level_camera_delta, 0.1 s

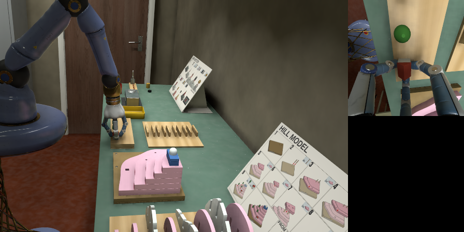R -199 576 1186, 11 99 2, 94 -10 -33, 26, tips 0 -26 145, 14 9 145, -17 9 145. Base. Camera 617, 3 36 93, 100 -9 0

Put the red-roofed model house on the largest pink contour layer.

R501497501501500507485t500506497i488493493m512496495
